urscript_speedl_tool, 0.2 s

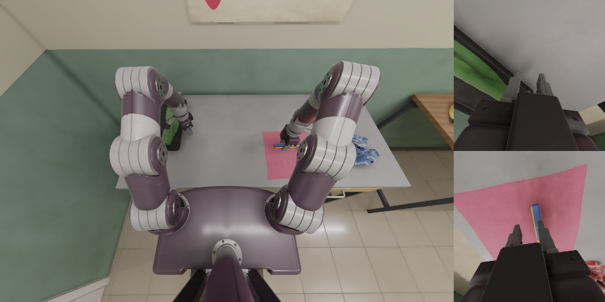R 304 698 404, 0 100 1, 1 -1 100, 36. L -214 683 487, 1 100 3, 58 2 -81, 36. Base. Head 0 62. Camera 1561, 0 88 47, 100 0 0

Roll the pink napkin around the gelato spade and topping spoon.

speedl(in_tool([-0.076, 0.031, 0.018, 0.01, -0.01, 0.00]), a=5) # right
rq_move(158) # right
speedl(in_tool([0.061, 0.128, -0.011, -0.03, -0.02, 0.71]), a=5) # left
rq_move(157) # left
set_base([0.000, 0.000, 0.00])
set_head([0.00, 0.00])
